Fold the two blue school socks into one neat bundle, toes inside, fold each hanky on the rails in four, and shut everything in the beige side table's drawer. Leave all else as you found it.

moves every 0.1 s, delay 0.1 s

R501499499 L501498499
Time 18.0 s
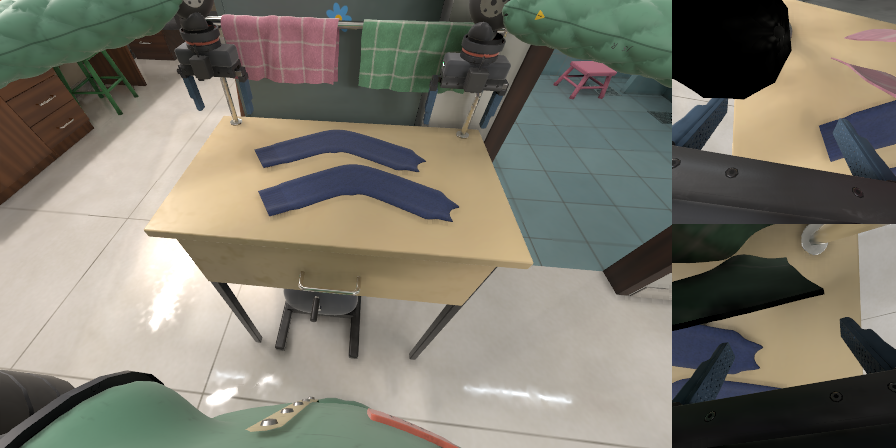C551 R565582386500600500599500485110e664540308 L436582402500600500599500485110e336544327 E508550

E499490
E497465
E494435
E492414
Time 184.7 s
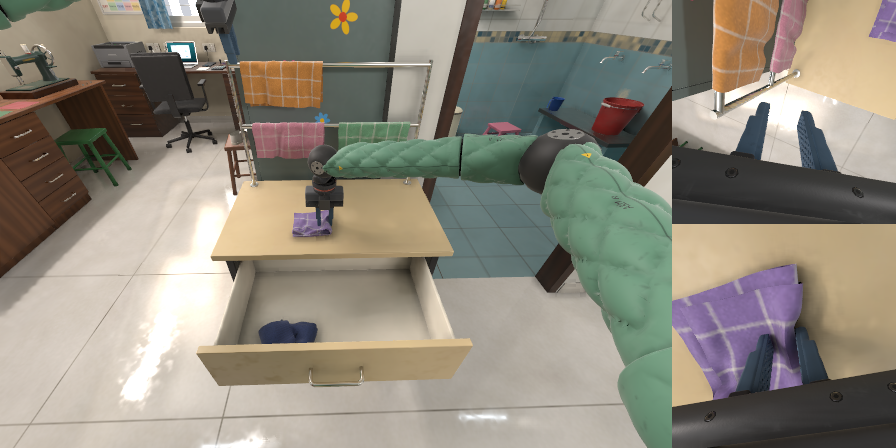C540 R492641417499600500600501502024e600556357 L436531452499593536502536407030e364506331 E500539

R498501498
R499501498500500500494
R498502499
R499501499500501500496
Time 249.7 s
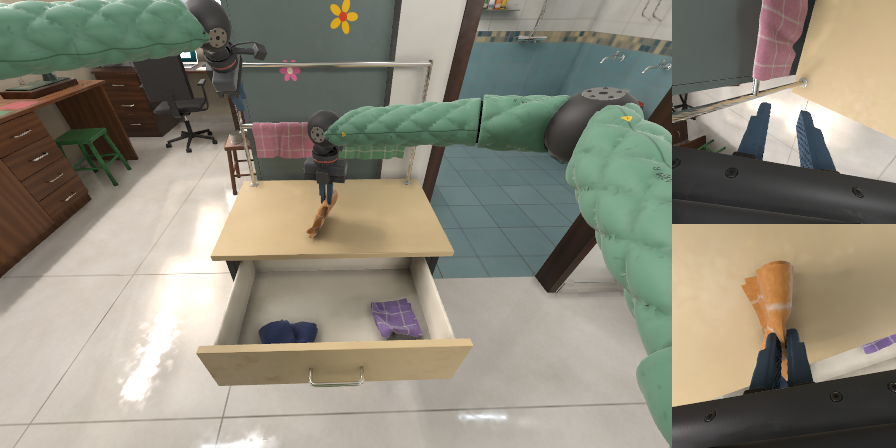C540 R494616414500600500597500476004e605539355 L437556444499583556501556417028e349516322 E500539

R506485488500516500495
R507487486500516500500
R508490485500515500500
R507492486500513500500
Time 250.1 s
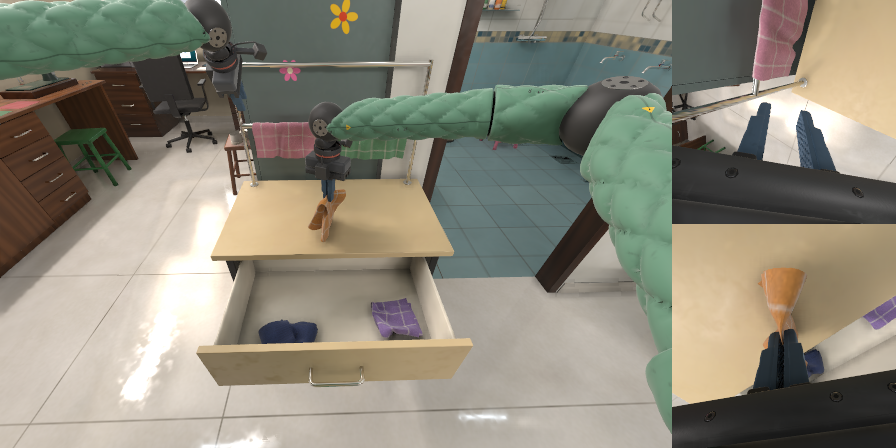C540 R496611409500600500589500454002e609534353 L437556444499583556501556417028e349515322 E500539

R506494489500510500500
R505497493500507500500
R503498495499504500500
hold
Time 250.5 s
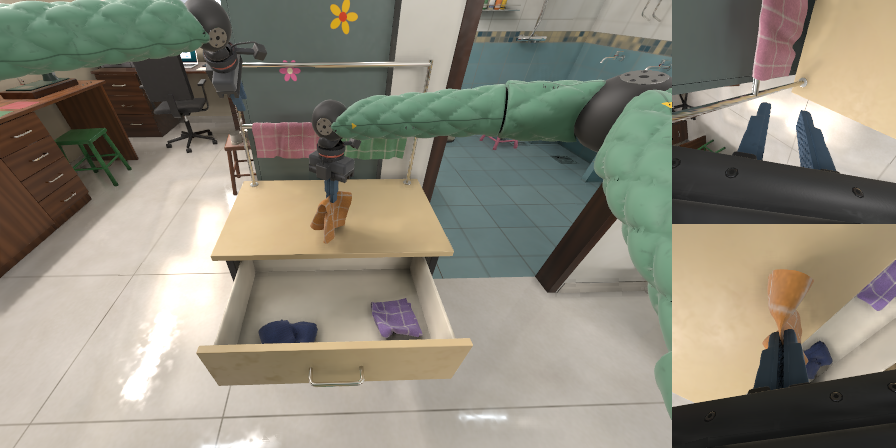C540 R498610405500600500582500443002e611533351 L437556445499583556501556417028e349516323 E500539

hold
hold
hold
hold
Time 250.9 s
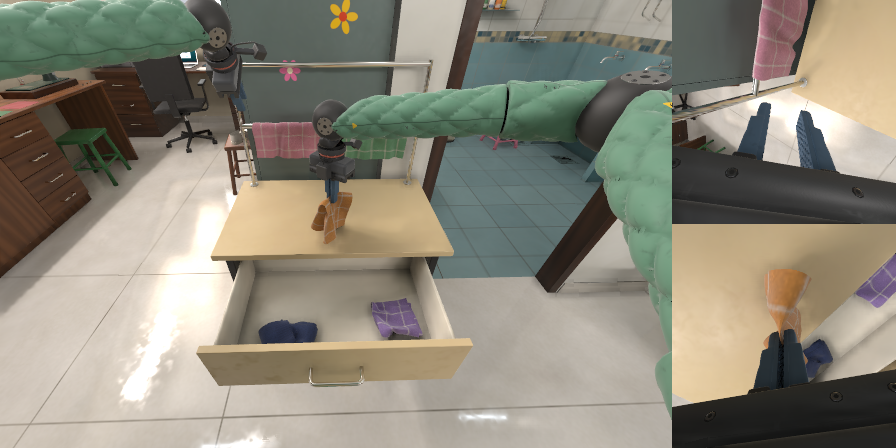C540 R498609405500600499582499442002e611533351 L437556445499583556501556417028e349515322 E500539

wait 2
R502499495501502501500
R503499490502504501500
R505499483503508501500
R507499478503510501500
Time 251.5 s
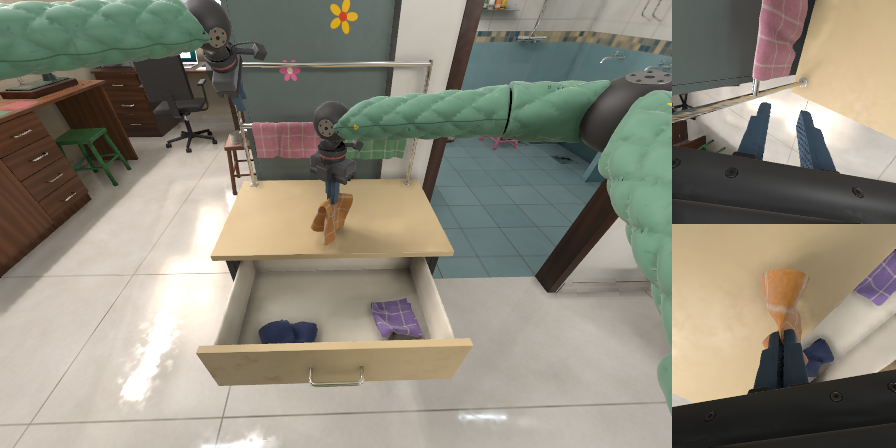C540 R499610402499600501579501439002e614533350 L437556444499583556501556417028e349515322 E500539

R508499474504512501500
R509499472504514502500e514497493
R509500472505515502500
R509501473505515502500
